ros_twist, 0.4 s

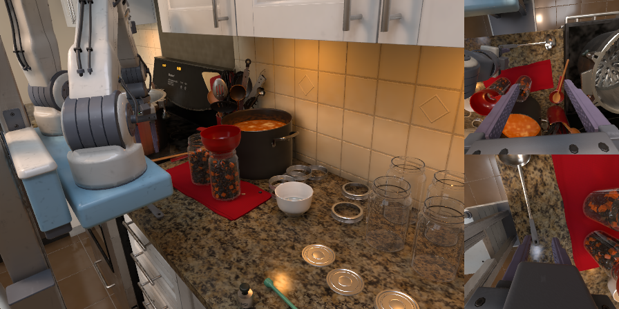R 486 175 189, 0 -1 -100, 96 -26 1, 36. L 523 313 428, 0 0 -100, 0 100 0, 80. Camera 141 -808 600, 51 76 -41, 81 -58 -8

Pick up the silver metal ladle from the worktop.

right_twist: {linear: {x: -0.051, y: 0.065, z: -0.170}, angular: {x: 0.00, y: 0.01, z: 0.39}}
right_gripper: {position: 0.036}
left_twist: {linear: {x: 0.000, y: 0.000, z: 0.000}, angular: {x: 0.00, y: 0.00, z: 0.00}}
left_gripper: {position: 0.080}
